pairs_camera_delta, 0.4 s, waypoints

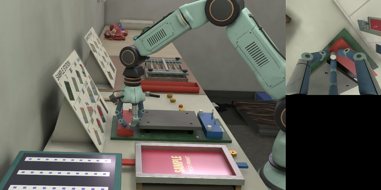R -42 105 1348, -4 95 30, -28 -30 91, 26, tips 0 -20 146, 19 11 146, -18 11 146. Base. Camera 561, 5 -95 -30

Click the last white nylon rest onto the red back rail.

position x=-4 y=-22 z=-21 grip=+19 thumb thumb_x=+0 thumb_y=-8 thumb_z=+0 index index_x=+9 index_y=+5 index_z=+0 middle middle_x=-7 middle_y=+4 middle_z=+1 | base forward=+0 left=+0 turn_left=+0.0
